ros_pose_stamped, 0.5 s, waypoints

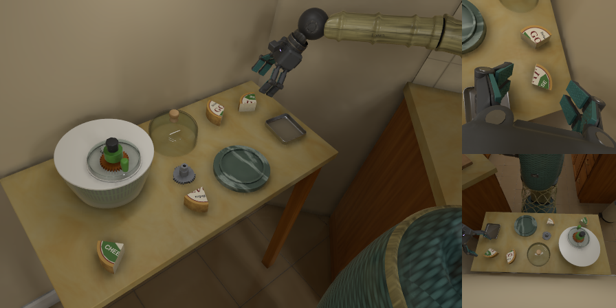R 809 -173 940, 18 43 -89, 94 -34 3, 96. Camera 75 480 1621, 53 -43 -73, -50 -86 14
pose: {position: {x: 0.8094, y: -0.1735, z: 0.9401}, orientation: {x: -0.792, y: -0.562, z: -0.203, w: 0.127}}
gripper: {position: 0.0960}

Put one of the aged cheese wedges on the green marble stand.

pose: {position: {x: 0.8378, y: -0.1571, z: 0.9132}, orientation: {x: -0.783, y: -0.580, z: -0.183, w: 0.131}}
gripper: {position: 0.0930}
